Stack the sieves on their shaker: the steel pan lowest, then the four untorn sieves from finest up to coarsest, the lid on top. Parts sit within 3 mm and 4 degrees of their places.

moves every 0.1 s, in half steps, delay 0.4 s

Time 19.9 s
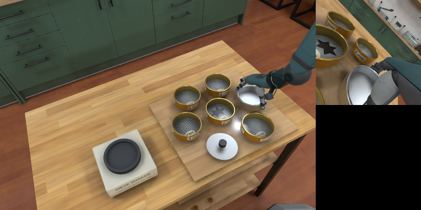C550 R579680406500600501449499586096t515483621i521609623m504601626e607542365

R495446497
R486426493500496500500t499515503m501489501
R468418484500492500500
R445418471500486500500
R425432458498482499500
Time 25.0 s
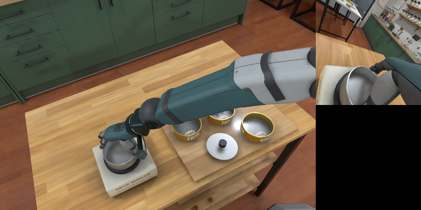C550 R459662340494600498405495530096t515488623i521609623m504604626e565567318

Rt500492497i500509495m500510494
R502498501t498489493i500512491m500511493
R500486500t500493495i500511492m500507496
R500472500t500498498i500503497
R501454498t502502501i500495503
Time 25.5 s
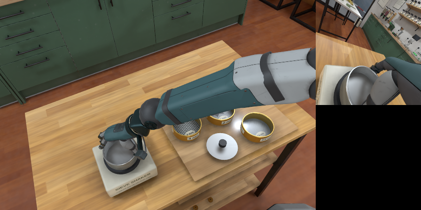C550 R459663340494600498405495530096t515483621i521612622m504608625e565567318

R506440502t501502501
R531432508500502500500t500501500
R561434516501504498500t499501500
R587452521501506498500t500501500
R601476525499508497500
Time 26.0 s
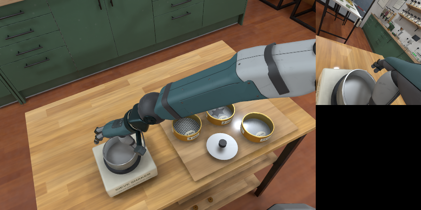C550 R459656340494600497405495530096t516476617i521619617m504617620e565563318

R607496527499508497500
R608504528501508496500t499499500
R608512528501508496500
R608516528499510497500
R608520528499510497500
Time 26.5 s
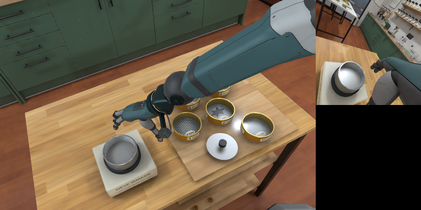C550 R478644345494600498406495534096t516478617i521616618m504617620e573539319

R607522530499510497500
R607524530501512496500
R606524529499512497500
R606526529499512497500
R606528529499514497500
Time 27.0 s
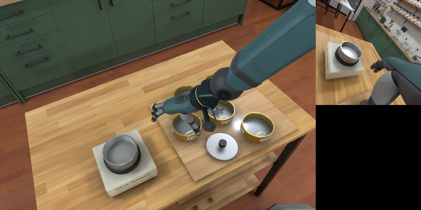C550 R506648352496600499409496542096t515477617i521616618m504617620e583526323

R606528529499514497500
R604528530499516497500
R606530531499516497500
R607532530499518497500
R606532529499518497500
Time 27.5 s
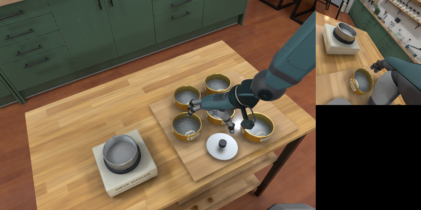C550 R533654358497600499415498552096t515477617i521616618m504617620e590521329

R603532529501520498500
R592530527501518498500
R578526523499516497500
R558518517499512497500
R542512513501508498500
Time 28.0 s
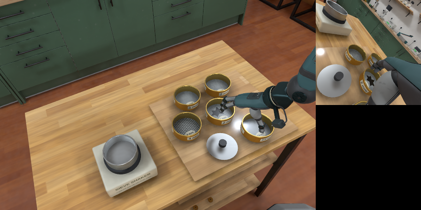C550 R560662365499600500424499565096t515477617i521616618m504617620e595522339

R523506508501504498500
R509502504500502500500
hold
hold
hold
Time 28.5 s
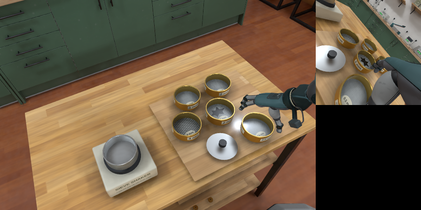C550 R576667369500600500432500573096t515477617i521616618m504617620e600526348

hold
R501518503
R501538503
R502552501
R502554501
R502544501
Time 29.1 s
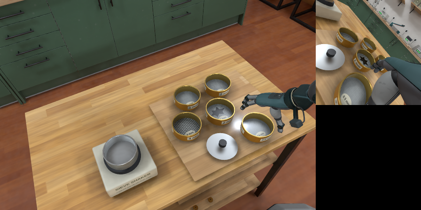C550 R576667370500600500433500574096t515477617i521616618m504617620e600527349

R500532500
R500516500
hold
hold
hold
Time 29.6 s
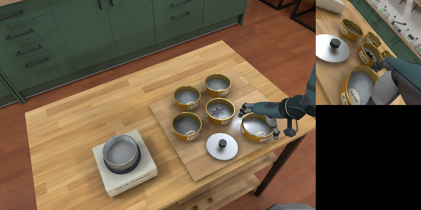C550 R576679370500600500433500574096t515477617i521616618m504617620e596538354

Rt501505503i500493504m500494503
hold
Ri500493504m500495503
Rt500506503i500499501m500496503
Rt500502500m500496502
Rm500495502
Rt500501500i500496501m500495501
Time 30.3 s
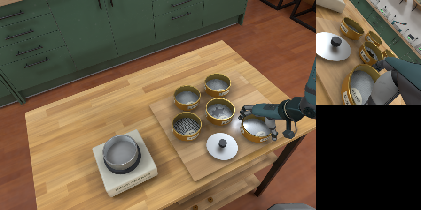C550 R576681370500600500433500574096t515481620i521612621m504612622e595540355

Rt500499500m500495501
Rm500495500
Rt500503501i500494502m500499500
Rt500512503i500490504m500497501
Rt500519504i500486505m500494501
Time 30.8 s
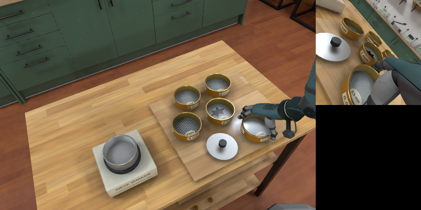C550 R576681370500600500433500574096t515483620i521613621m504605625e595540355

R500498500t500518504i499486505m500492501
R500496500t499515503i499484505m500491501
R500484500t499514503
R500466500500500500500
R496446499
